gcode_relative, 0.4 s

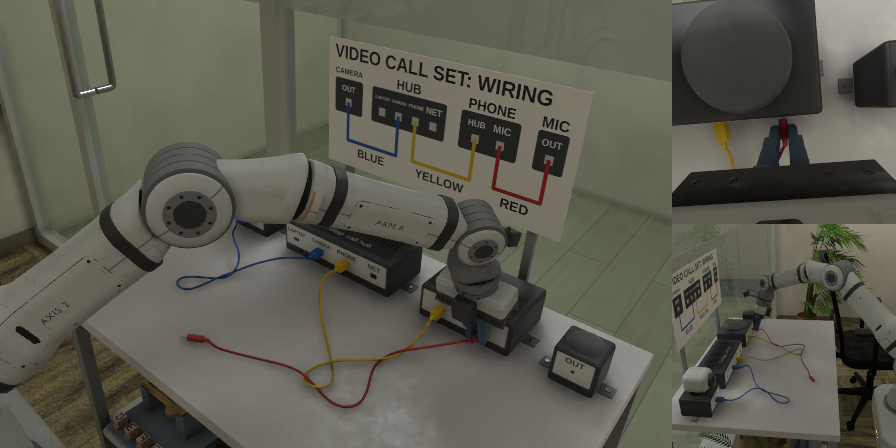R 687 -374 44, 29 1 -96, 4 -100 0, 11. Base. Camera -12 -707 668, 64 58 -50, 68 -73 1

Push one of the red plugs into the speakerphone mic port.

G91 G1 X3.8 Y-0.1 Z-0.1 A-0.2 B-0.6 C0.0 S0.0
